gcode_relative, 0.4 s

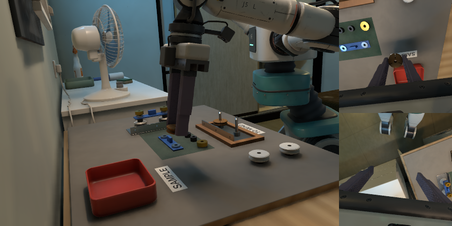R 372 8 254, 0 0 -100, 0 100 0, 128. L 379 653 108, 16 8 -98, -49 87 -1, 41. Base. Camera 295 1189 273, 17 -95 -24, -98 -16 -8

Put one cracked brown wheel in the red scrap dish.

T2 G91 G1 X50.6 Y73.5 Z-4.7 A2.1 B-3.4 C0.0 S1.2
